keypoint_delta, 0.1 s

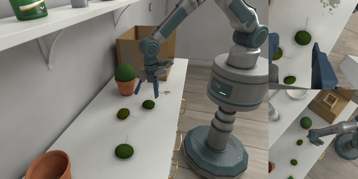R 79 481 661, 12 99 -3, 95 -13 -30, 90. Camera 563, -3 56 83, 100 6 0

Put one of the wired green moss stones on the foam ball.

R500510500500500500500500500
